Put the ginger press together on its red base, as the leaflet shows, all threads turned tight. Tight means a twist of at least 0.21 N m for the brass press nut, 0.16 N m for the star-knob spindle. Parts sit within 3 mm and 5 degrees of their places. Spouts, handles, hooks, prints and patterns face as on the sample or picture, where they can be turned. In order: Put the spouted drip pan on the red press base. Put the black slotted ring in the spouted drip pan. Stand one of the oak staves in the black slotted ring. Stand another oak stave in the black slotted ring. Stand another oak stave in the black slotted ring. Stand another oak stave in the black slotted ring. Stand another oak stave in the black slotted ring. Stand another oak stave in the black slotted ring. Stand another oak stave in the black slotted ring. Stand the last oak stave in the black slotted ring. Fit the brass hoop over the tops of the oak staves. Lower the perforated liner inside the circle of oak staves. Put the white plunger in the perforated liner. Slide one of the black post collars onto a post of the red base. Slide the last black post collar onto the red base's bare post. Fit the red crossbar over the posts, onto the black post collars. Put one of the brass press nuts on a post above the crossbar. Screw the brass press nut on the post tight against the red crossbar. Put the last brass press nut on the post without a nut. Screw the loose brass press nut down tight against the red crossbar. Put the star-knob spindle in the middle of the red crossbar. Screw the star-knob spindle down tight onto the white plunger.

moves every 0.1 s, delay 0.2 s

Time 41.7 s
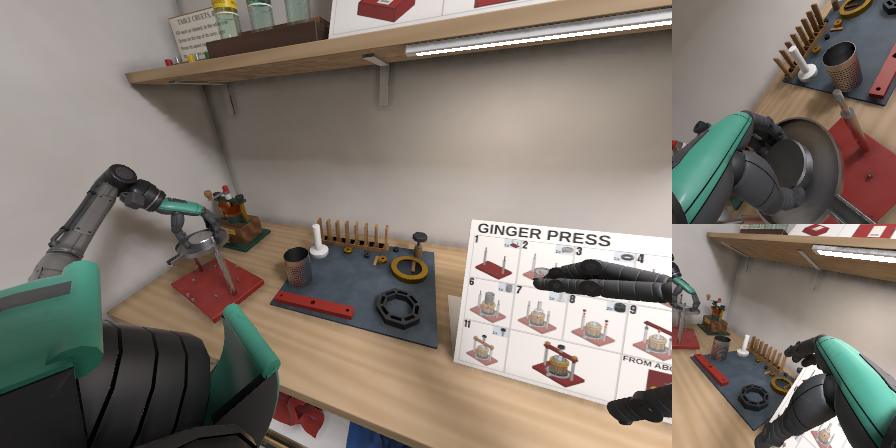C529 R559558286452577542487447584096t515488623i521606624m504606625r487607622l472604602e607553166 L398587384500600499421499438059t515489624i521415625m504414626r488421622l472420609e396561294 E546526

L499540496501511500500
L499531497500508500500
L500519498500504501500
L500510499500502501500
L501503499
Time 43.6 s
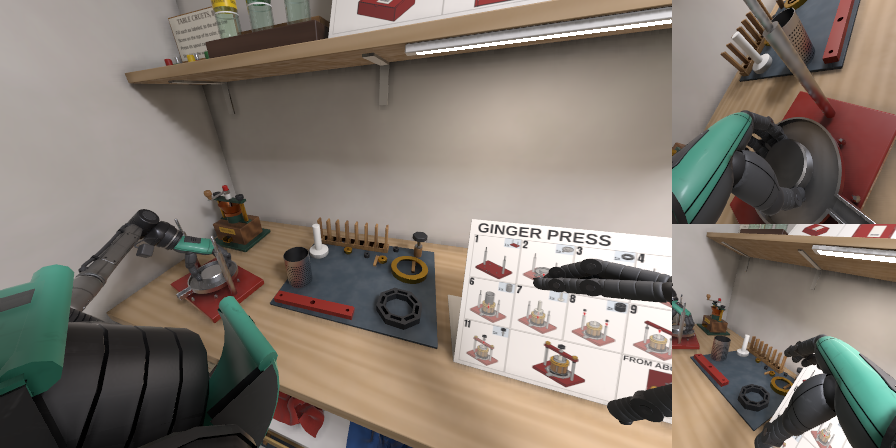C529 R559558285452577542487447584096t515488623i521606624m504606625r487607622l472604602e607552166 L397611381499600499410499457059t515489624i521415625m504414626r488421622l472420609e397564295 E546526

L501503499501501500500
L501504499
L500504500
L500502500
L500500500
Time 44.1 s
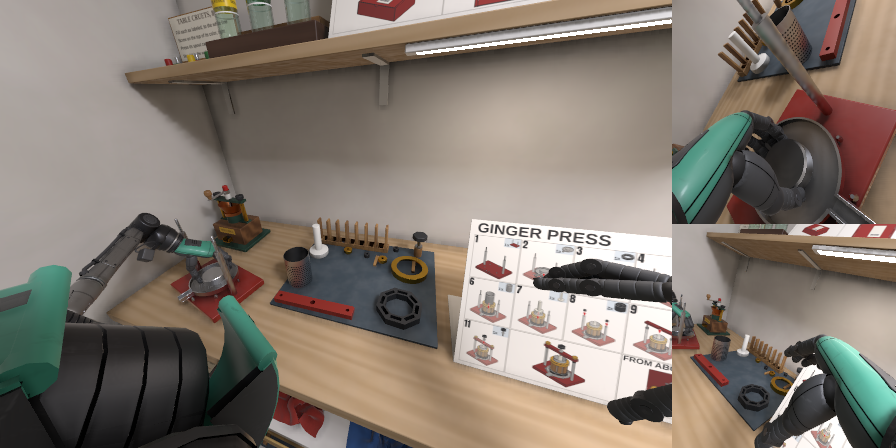C529 R559558285452577542487447584096t515488623i521606624m504606625r487607622l472604602e607552166 L397614381499600501409499458059t515489624i521415625m504414626r488421622l472420609e398565295 E546526

L500499499
hold
hold
hold
hold
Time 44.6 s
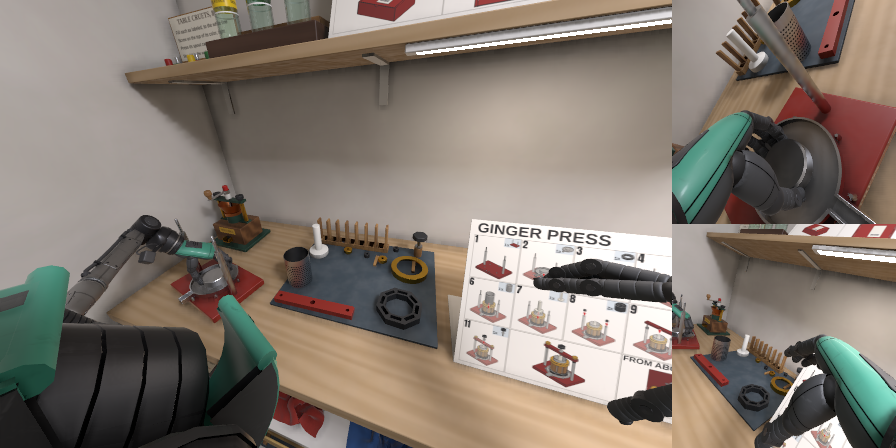C529 R559558285452577542487447584096t515488623i521606624m504606625r487607622l472604602e607552166 L397615381499600501409499458059t515489624i521415625m504414626r488421622l472420609e398565295 E546526

L501499500
L501500500
L500500500
L500500500
L501501500t501481498i499512500m501507499
Lt500494500i500504500m500502500
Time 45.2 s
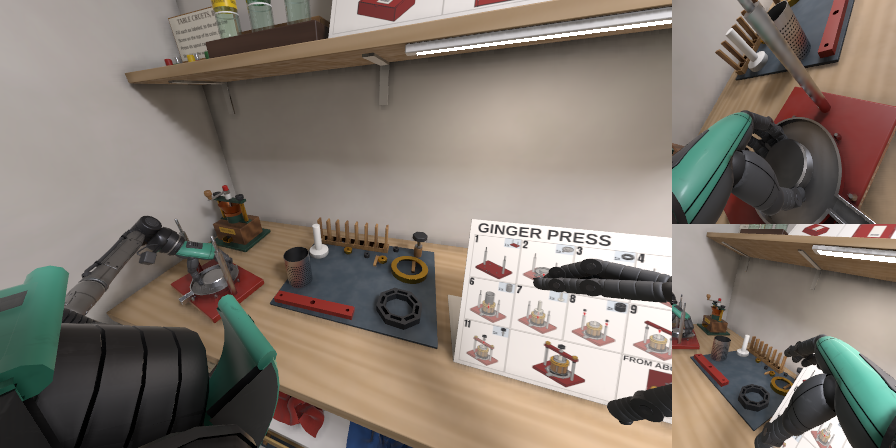C529 R559558285452577542487447584096t515488623i521606624m504606625r487607622l472604602e607552166 L397616381499600501409499458059t515489624i521415625m504414626r488421622l472420609e398565295 E546526

Lt500501500i500499500m500499500r500499500l500499500
Lt500501500i500498500m500498500r500498500l500498500
Lt500501500i500498500m500498500r500497500l500497500
Lt500501500i500497500m500497500r500497500l500497500
Lt500506500i500495500m500494500r500493500l500493500
Lt500508500i500495500r500489500l501492500
Lt500506500i500498500m500498500
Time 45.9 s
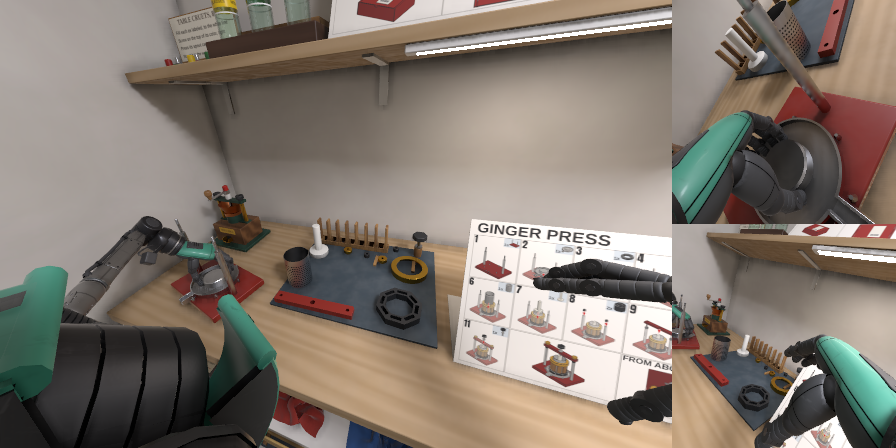C529 R559558286452577542487447584096t515488623i521606624m504606625r487607622l472604602e607552166 L397616381499600501409499458068t515493625i521411625m504410626r488417622l472415609e398566295 E546526

Lt500502500
Lt500499500l500497499
L500497499
L500493499
L499489500
L500486500
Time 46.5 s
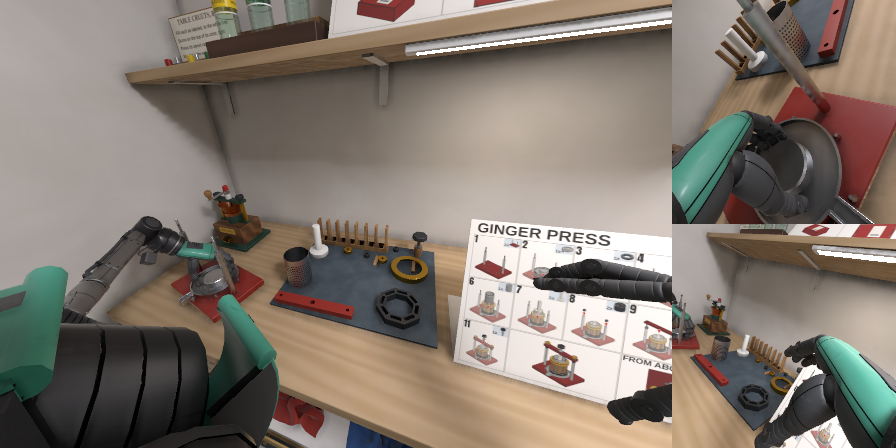C529 R559558286452577542487447584096t515488623i521606624m504606625r487607622l472604602e607552166 L397615381499600501409499458075t515498625i521409625m504408626r488408622l473407608e398565295 E546526

L500488500
L500491500
hold
hold
hold
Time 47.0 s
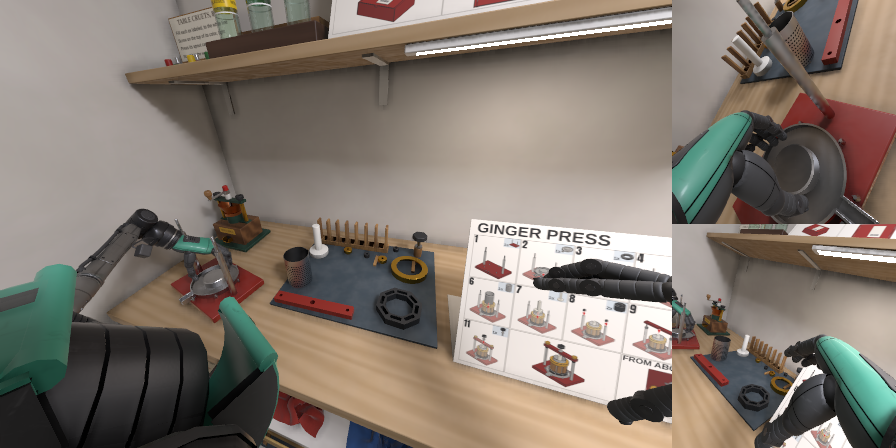C529 R559558286452577542487447584096t515488623i521606624m504606625r487607622l472604602e607552166 L397609381499600501409499458075t515498625i521409625m504408626r488408622l473407608e397564295 E546526

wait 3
L500500500
hold
hold
Li500499500
Lt500504500i500493499m500498499
Lt499517497i500480494m500487496r500493498l499497499
Lt499527491i500473489m500474491r500484496l499490495
Lt502530485i500469483m500467485r500471489l498477485
Lt500522486m500477488r500470486l498475482
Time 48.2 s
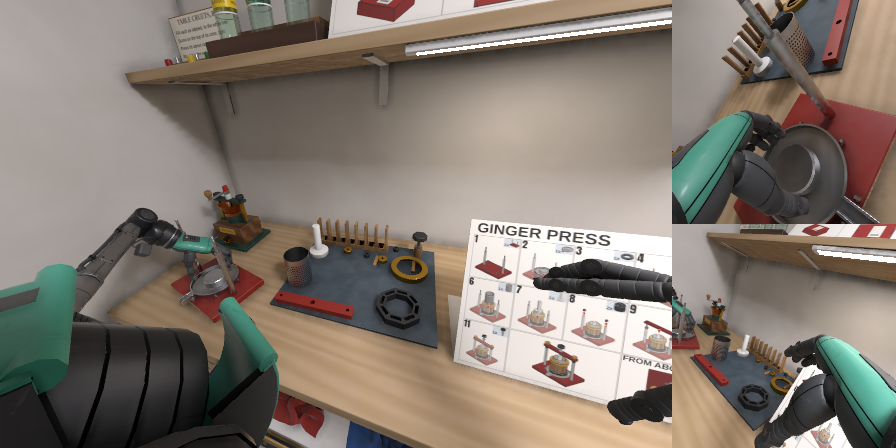C529 R559558286452577542487447584096t515488623i521606624m504606625r487607622l472604602e607552166 L397610381499600501409499458095t514508624i521396623m504401624r488404621l472405607e397564295 E546526

Lt500513489r500480489l498478480
Lm500494495r500490493
Lm500496497r500495496
L500499500t500496504i500503503m500502503r500502502l501504505
L504495499t500490509i500509508m500510509r500509508e501503497
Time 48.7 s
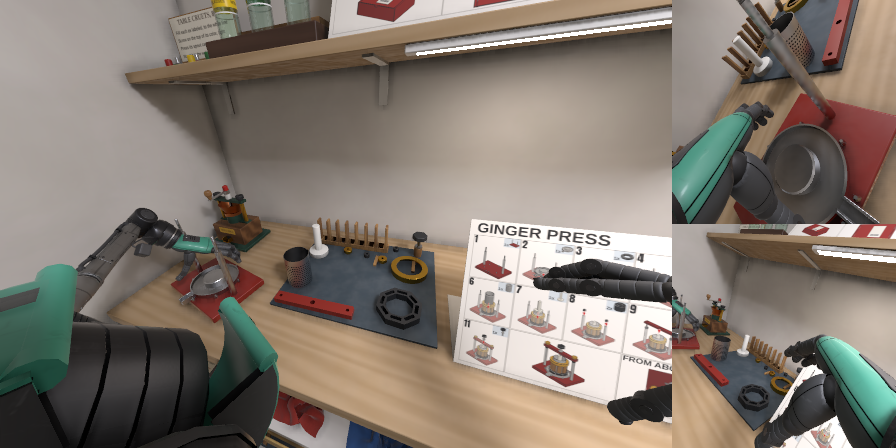C529 R559558286452577542487447584096t515488623i521606624m504606625r487607622l472604602e607552166 L397610381499600501409499458096t515536607i521370607m504371609r487372606l470378587e397564295 E546526

L509489497500499501500t500488509i500513510m500512510r500511509l501505506e499504494
L516480495500497500500t500489507i500512509r500510508l500505504
L521472492500495500500t501496503i500503501m500501499r500505503l500502502
L528464490500494500500t500506496i500502501m500502501r500501501
L532459489500493500500t500503498i500502501m500503502r500501501l500501501
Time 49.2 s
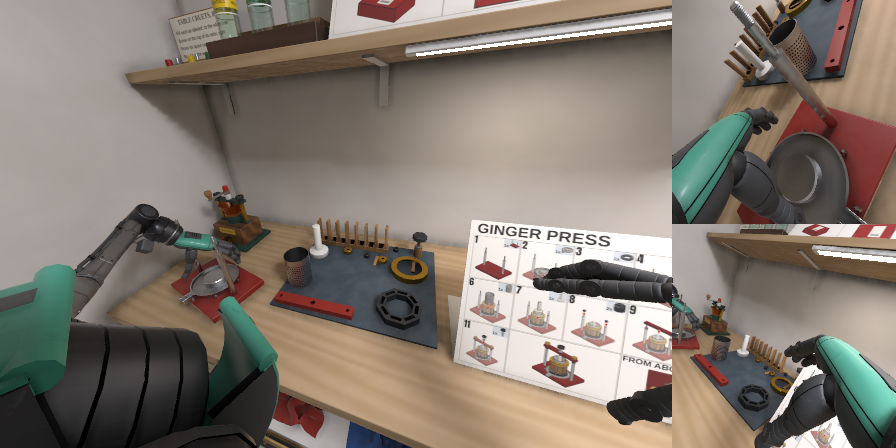C529 R559558286452577542487447584096t515488623i521606624m504606625r487607622l472604602e607553166 L402604380498600501411499455096t515523617i521383618m504382618r487382615l472386595e396565291 E546526

L534458488500493500500t500500499r500501501e497500491
L535459488499493499500e499501495
L537466489499494499500t500497502
L539475489499494499500t500494503i500502501m500501500
L543488489500493499500t500487505i500507503m500504501
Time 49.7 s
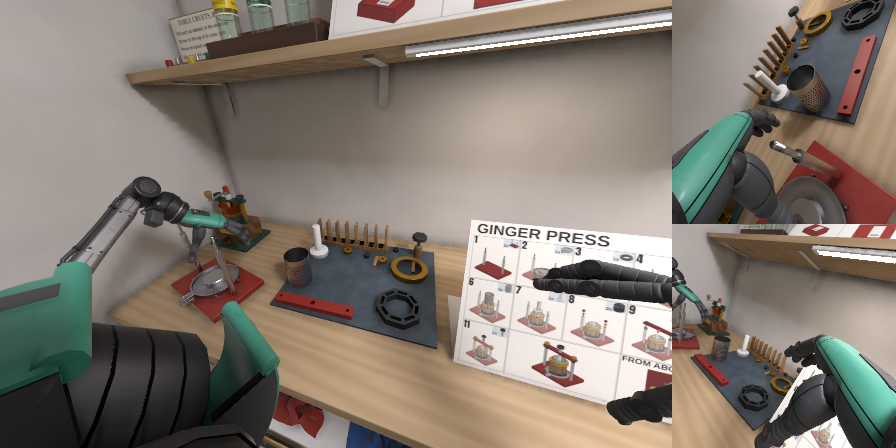C529 R559558286452577542487447584096t515488623i521606624m504606625r487607622l472604602e607553166 L420583374498600501417499444096t515524616i521385619m504385620r488384616l472387596e394565286 E546526

L546499489500493499500t500499500i500499500m500499500e500504495
L549509489500493500500t500502499m500499500e501506496
L551514489499493499500e501503499
L551517489499493499500e500499501
L551518489500493499500t500501500e501498505
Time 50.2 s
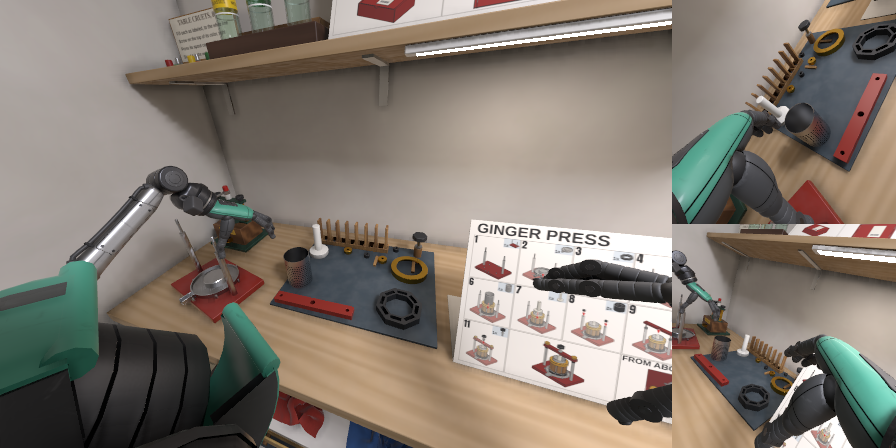C529 R559558286452577542487447584096t515488623i521606624m504606625r487607622l472604602e607552166 L444581368498600501425500434096t515520618i521386619m504385620r488384616l472387596e394566284 E546526

L552518489500493500500e501496510
L552517490500493500500e502493516
L552517490501492499500e505490522
L552517490501492499500e506487527
L552517490500493499500e511484535
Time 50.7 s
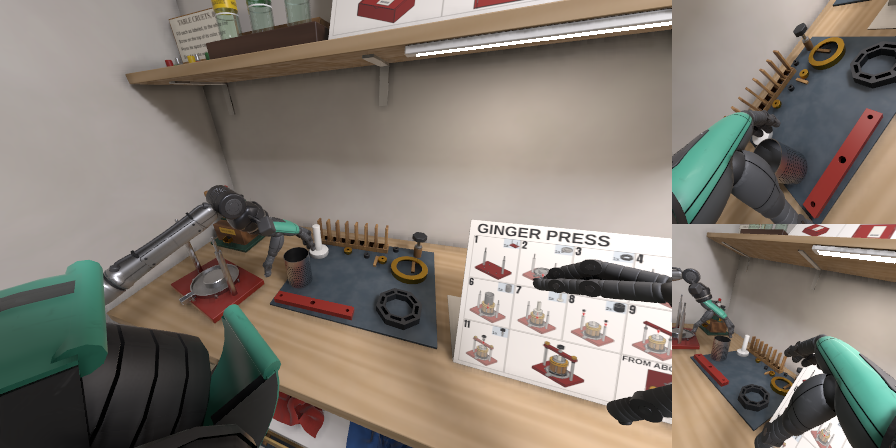C529 R559558286452577542487447584096t515488623i521606624m504606625r487607622l472604602e607553166 L472590362499600500433500425096t515521618i521385619m504385620r488384616l472387596e395563291 E546526

L552517490501493499500e515475541
L552517490501492500500e521463548
L553516490501492499500e531459552
L554516490501492499500e542463552
L554517489500493499500
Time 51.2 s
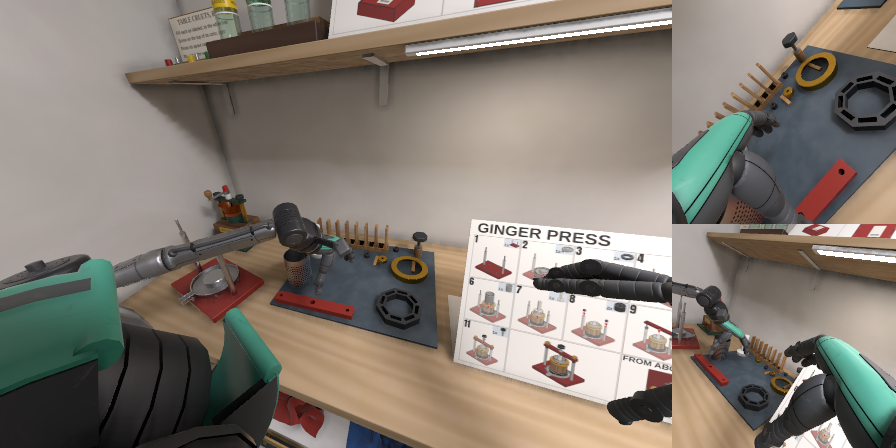C529 R559558286452577542487447584096t515488623i521606624m504606625r487607622l472604602e607552166 L499599356499600501444500417096t515521618i521385619m504385620r488384616l472387596e405547314 E546526

L552517490500493499500
L549517490501493498500
L541516491501495498500
L531514492500496499500
L519511494
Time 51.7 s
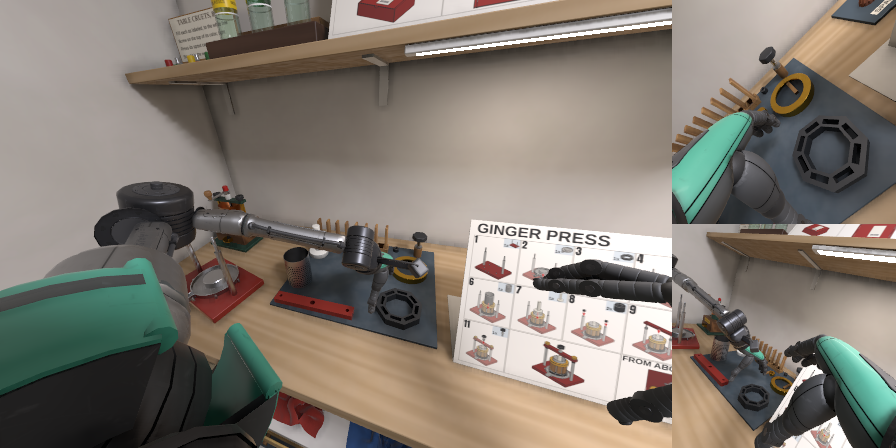C529 R559558286452577542487447584096t515488623i521606624m504606625r487607622l472604602e607552166 L526609350501600501455501411096t515521618i521385619m504385620r488384616l472387596e434535335 E546526

L510508497500499499500
L503504499
hold
hold
L500500500
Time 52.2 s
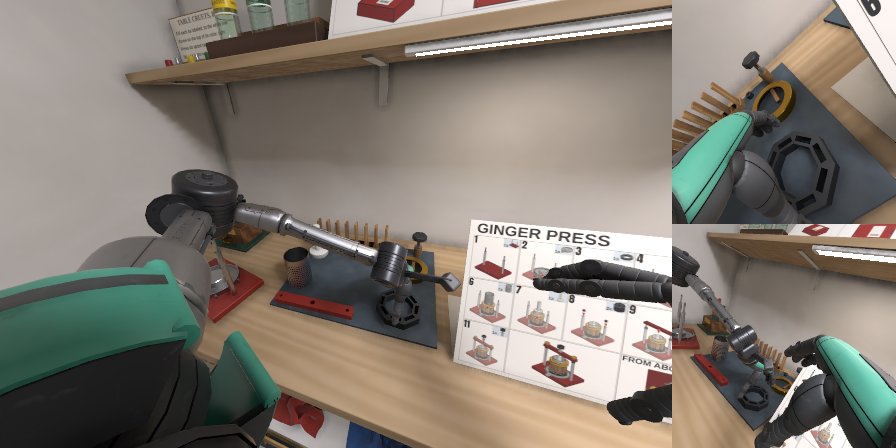C529 R559558286452577542487447584096t515488623i521606624m504606625r487607622l472604602e607553166 L533614349501600501457501410096t515521618i521385619m504385620r488384616l472387596e442535337 E546526

hold
L500503500
L499506499
L499510499
L499512500501499500500
L500511501
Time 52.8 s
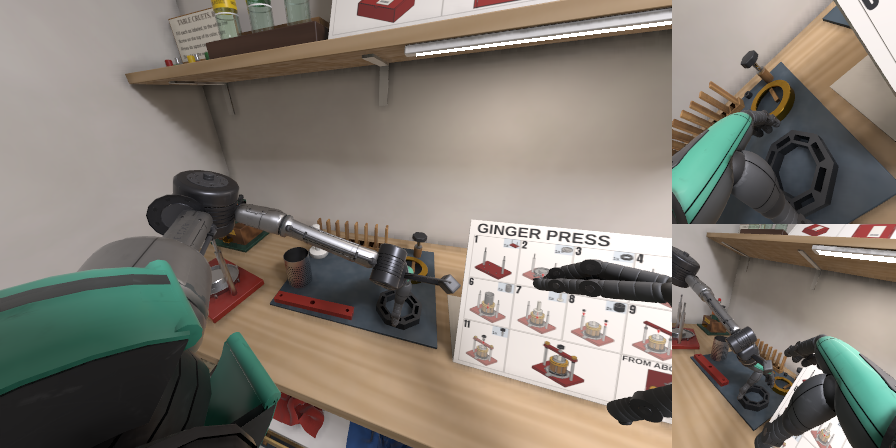C529 R559558286452577542487447584096t515488623i521606624m504606625r487607622l472604602e607553166 L533616348501600501457501410096t515521618i521385619m504385620r488384616l472387596e443536338 E546526

L500508500
L500504500
hold
hold
Lt500498501i500504502m500502501r500503502l500503502
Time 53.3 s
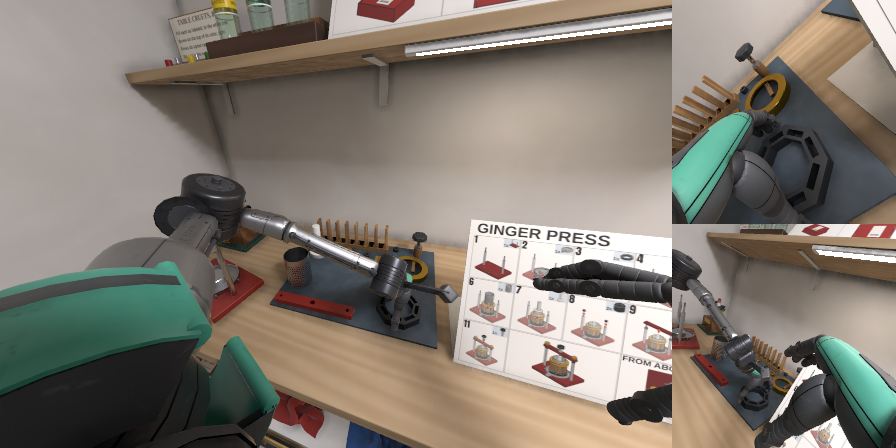C529 R559558286452577542487447584096t515488623i521606624m504606625r487607622l472604602e607553166 L533620348501600501458502409096t515521618i521385619m504385620r488384616l472387596e444538338 E546526

Lt500492505i500510506m500508505r500509505l500508506
Lt500489506i500513506m500512505r500513505l500510507
Lt500489505i500507504m500511504l500506504
Lt500498501i500499500m500504502r500504501l501504503
Lt500492503i500503501m500499500
